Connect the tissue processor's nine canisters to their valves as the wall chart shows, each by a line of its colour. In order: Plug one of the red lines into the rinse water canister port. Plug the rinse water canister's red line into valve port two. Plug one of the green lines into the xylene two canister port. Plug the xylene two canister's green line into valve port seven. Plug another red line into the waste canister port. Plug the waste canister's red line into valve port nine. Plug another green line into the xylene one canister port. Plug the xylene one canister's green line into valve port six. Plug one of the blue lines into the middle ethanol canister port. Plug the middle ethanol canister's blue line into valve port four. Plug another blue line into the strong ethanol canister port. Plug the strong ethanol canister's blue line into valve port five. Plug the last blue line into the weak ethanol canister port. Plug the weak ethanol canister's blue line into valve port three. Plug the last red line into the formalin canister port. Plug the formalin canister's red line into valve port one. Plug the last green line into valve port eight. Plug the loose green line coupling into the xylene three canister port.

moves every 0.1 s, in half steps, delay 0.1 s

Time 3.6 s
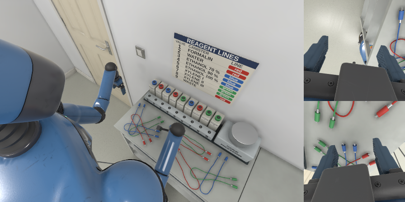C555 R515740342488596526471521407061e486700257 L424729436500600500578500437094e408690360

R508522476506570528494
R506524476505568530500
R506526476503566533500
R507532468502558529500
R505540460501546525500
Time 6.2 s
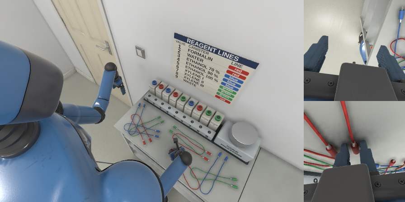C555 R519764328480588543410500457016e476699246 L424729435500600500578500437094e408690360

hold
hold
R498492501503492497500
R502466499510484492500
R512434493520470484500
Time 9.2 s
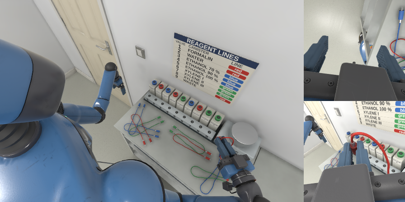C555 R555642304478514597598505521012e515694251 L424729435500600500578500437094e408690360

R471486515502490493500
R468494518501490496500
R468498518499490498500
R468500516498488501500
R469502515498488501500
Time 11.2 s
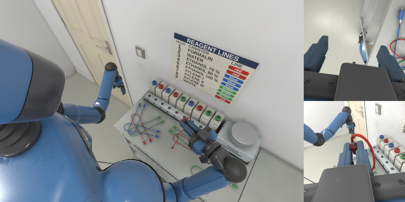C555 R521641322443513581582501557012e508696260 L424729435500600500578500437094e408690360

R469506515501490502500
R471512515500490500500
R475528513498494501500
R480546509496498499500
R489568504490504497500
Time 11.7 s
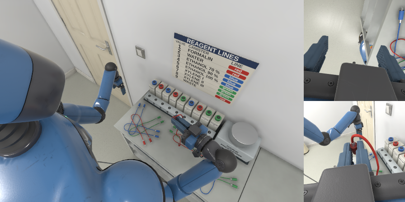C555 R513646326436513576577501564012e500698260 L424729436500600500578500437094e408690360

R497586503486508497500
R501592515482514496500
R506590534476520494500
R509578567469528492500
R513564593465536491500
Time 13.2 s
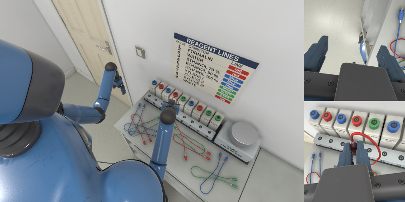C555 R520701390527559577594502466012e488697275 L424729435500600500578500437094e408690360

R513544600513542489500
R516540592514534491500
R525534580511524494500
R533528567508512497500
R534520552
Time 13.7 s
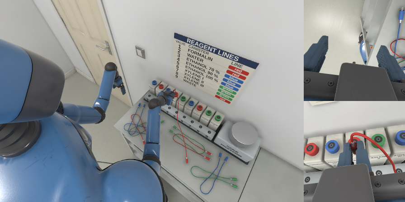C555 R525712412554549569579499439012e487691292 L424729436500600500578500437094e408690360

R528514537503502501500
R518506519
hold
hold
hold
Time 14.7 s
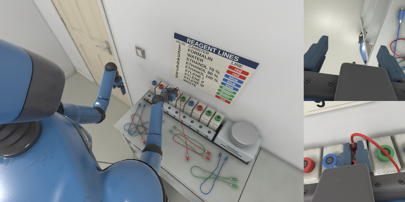C555 R530716420555547569578500437012e489686301 L424729435500600500578500437094e408690360

hold
hold
hold
hold
hold
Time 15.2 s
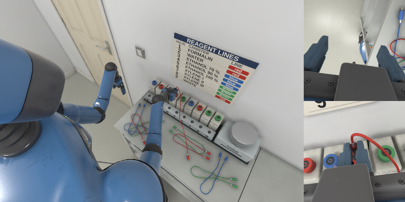C555 R530716421555547569578500437012e489686301 L424729435500600500578500437094e408690360

hold
hold
hold
hold
hold
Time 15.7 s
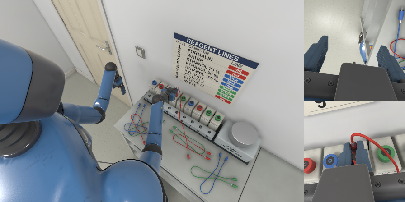C555 R530716421555547569578500437012e489686301 L424729435500600500578500437094e408690360

hold
hold
hold
hold
hold
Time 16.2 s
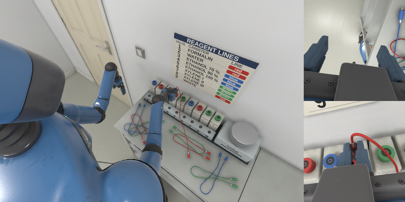C555 R530716421555547569578500437012e489686301 L424729435500600500578500437094e408690360

hold
hold
hold
hold
hold
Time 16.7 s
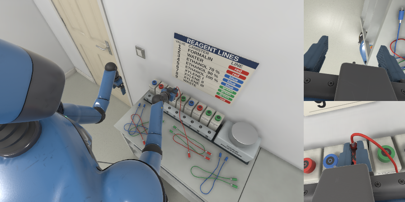C555 R530716421555547569578500437012e489686301 L424729435500600500578500437094e408690360

hold
hold
hold
hold
hold
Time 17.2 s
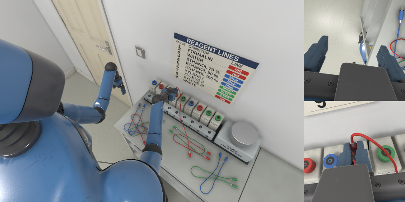C555 R530716421555547569578500437012e489686301 L424729435500600500578500437094e408690360

hold
hold
hold
hold
hold
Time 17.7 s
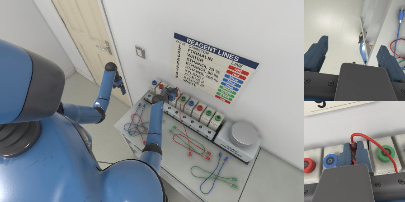C555 R530716421555547569578500437012e489686301 L424729435500600500578500437094e408690360

hold
hold
hold
hold
hold
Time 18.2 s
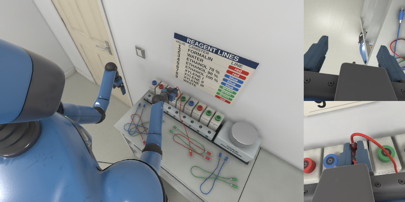C555 R530716421555547569578500437012e489686301 L424729435500600500578500437094e408690360

hold
hold
hold
hold
hold
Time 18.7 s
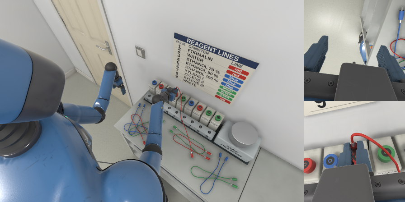C555 R530716421555547569578500437012e489686301 L424729435500600500578500437094e408690360

hold
hold
hold
hold
hold
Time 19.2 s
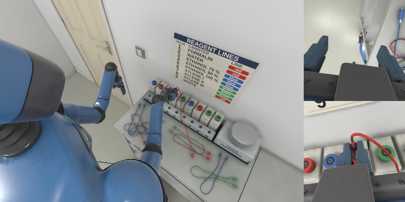C555 R530716421555547569578500437012e489686301 L424729435500600500578500437094e408690360

hold
hold
hold
hold
hold
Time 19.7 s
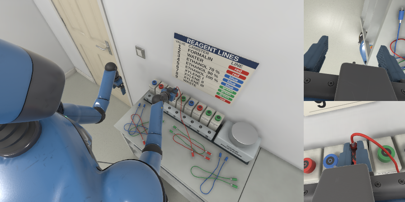C555 R530716421555547569578500437012e489686301 L424729435500600500578500437094e408690360

hold
hold
hold
hold
hold
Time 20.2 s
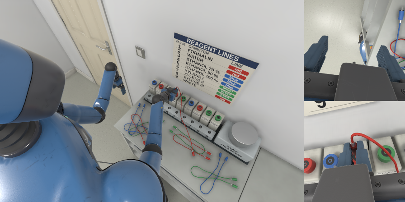C555 R530716421555547569578500437012e489686301 L424729435500600500578500437094e408690360

hold
hold
hold
hold
hold
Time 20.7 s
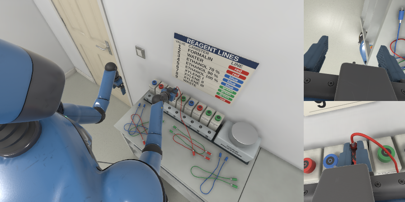C555 R530716421555547569578500437012e489686301 L424729435500600500578500437094e408690360

hold
hold
hold
hold
hold
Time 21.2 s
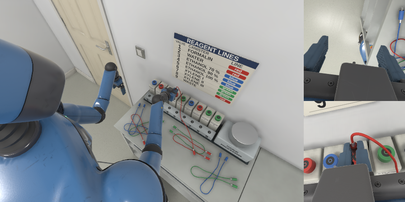C555 R530716421555547569578500437012e489686301 L424729435500600500578500437094e408690360

hold
hold
hold
hold
hold
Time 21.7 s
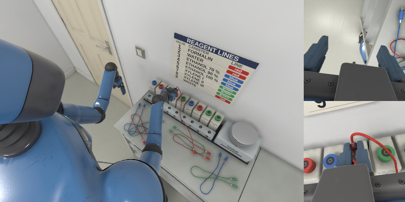C555 R530716421555547569578500437012e489686301 L424729435500600500578500437094e408690360

hold
hold
hold
hold
hold
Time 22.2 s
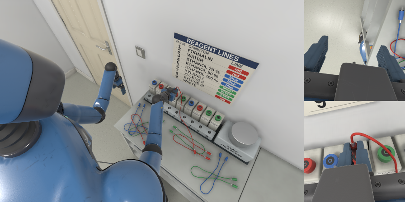C555 R530716421555547569578500437012e489686301 L424729435500600500578500437094e408690360

hold
hold
hold
hold
hold
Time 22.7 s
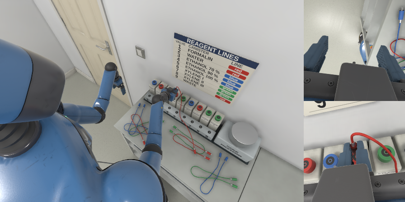C555 R530716421555547569578500437012e489686301 L424729435500600500578500437094e408690360

hold
hold
hold
hold
hold
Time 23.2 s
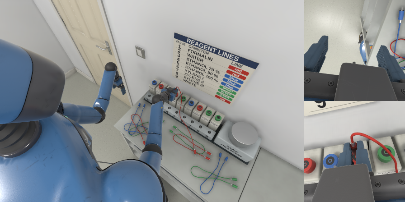C555 R530716421555547569578500437012e489686301 L424729435500600500578500437094e408690360

hold
hold
hold
hold
hold
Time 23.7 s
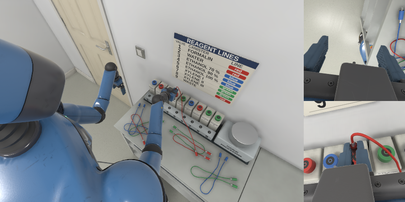C555 R530716421555547569578500437012e489686301 L424729435500600500578500437094e408690360

hold
hold
hold
hold
hold
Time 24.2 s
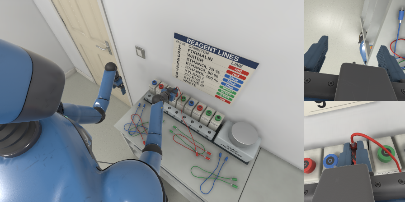C555 R530716421555547569578500437012e489686301 L424729435500600500578500437094e408690360

hold
hold
hold
hold
hold
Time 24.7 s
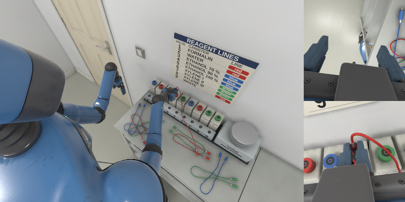C555 R530716421555547569578500437012e489686301 L424729435500600500578500437094e408690360

hold
hold
hold
hold
R499506498
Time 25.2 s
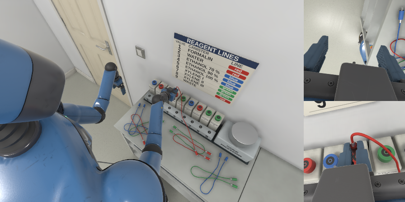C555 R530716421555547569578500437012e489686301 L424729435500600500578500437094e408690360

R499512498
R500516500
R500518500
R500518500
R500518500
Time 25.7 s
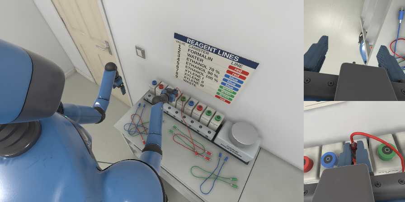C555 R530719421555547569578500437012e489686301 L424729435500600500578500437094e408690360

R500522500498500501500
R499530498496500501500
R499530498
R501528497495500504500
hold
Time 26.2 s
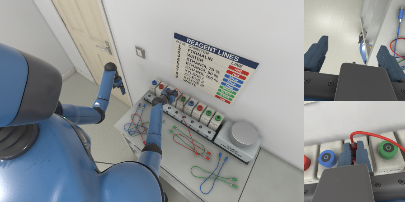C555 R530722421556545569578500437012e489685302 L424728435500600500578500437094e408690360

hold
R501528497493500505500
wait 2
R499526498
R499528498491500505500
R499542498492500507500
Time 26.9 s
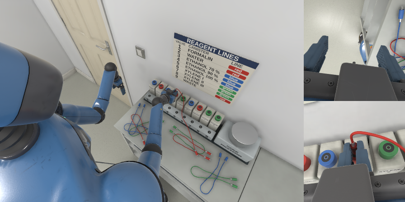C555 R530722421556546569578500437012e489685302 L424728435500600500578500437094e408690360

R499556498490500508500
R499556498
R501552497
R501530497491500505500
R499514498497500503500
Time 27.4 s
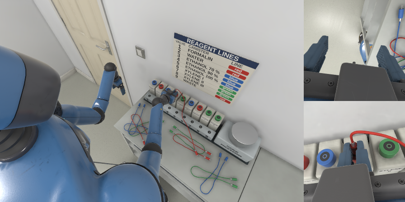C555 R530723421556547569578500437012e489684303 L424728434500600500578500437094e408690360

R499502498498500501500
R499492498500500500500
R499490498
hold
hold
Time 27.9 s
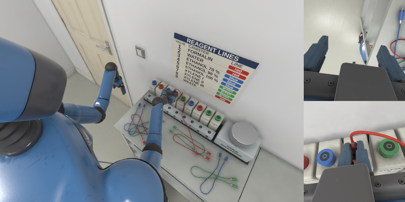C555 R530723421555548568578500437012e489686302 L424729436500600500578500437094e408690360

R499490498503500497522
hold
hold
R499500496500500500500
hold
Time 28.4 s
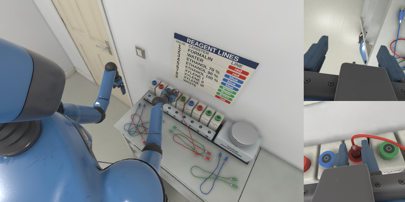C555 R530721421556546569578500437034e489685301 L424729436500600500578500437094e408690360

hold
R492500490
R479496471
R461490450
R444484429
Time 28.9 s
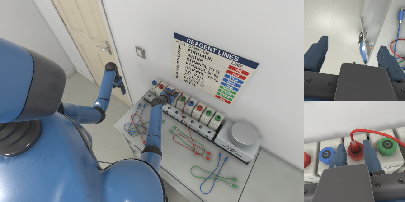C555 R527721417556546569578500437034e487689295 L424729436500600500578500437094e408690360

R444482410
R462484395496500501500
R496490391493500505500
R534496394492500507500
R560500395492500507500
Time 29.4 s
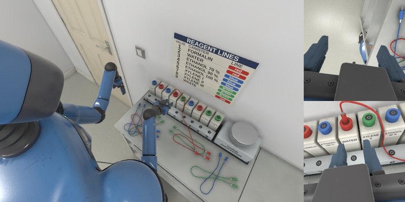C555 R519717391554550568578500438034e484698269 L424729435500600500578500437094e408690360

R566500395492500507500
R566500395490502508500
R564500396489502506500
R563500398489500506500
R564500396490500508500
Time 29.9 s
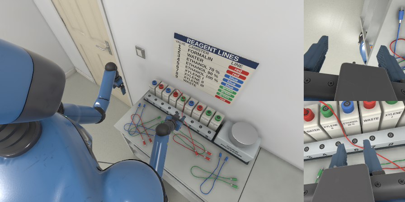C555 R536717362550559563578500438034e482700250 L424729435500600500578500437094e408690360

R565500398492502507500
R567500397490502508500
R567500397489502506500
R564500396489502506500
R562500401490500508500
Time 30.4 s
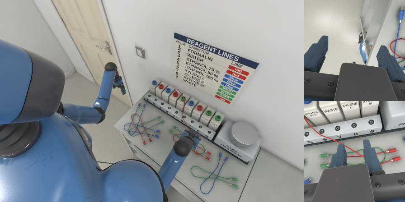C555 R554717334546568557578500438034e474699244 L424729435500600500578500437094e408690360

R559500406490500508500
R552500421491502505500
R539500443
R524500466496502501500
hold
